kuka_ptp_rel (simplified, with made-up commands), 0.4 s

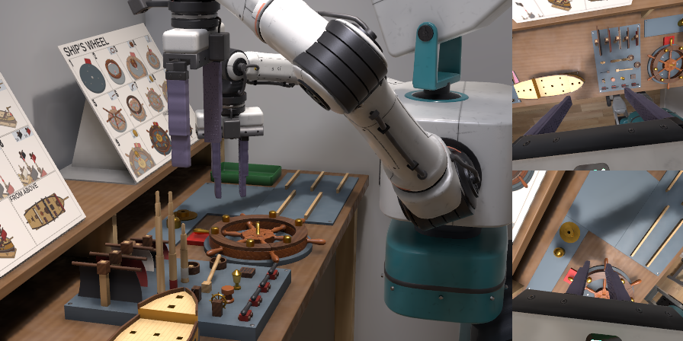R joints 100 37 -86 96 -83 102 -55, 475 -181 75, 2 -6 -100, -91 -41 1, 38. L joints 155 46 -121 90 132 -110 39, 380 290 290, 0 0 -100, 0 -100 0, 128. Torso joints 214. Base. Camera 1 1392 584, 25 -93 -27, -97 -26 -1

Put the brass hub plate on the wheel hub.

R: PTP_REL {A1 -1.84, A2 -4.49, A3 -0.15, A4 -17.56, A5 -6.69, A6 -4.11, A7 -50.91}
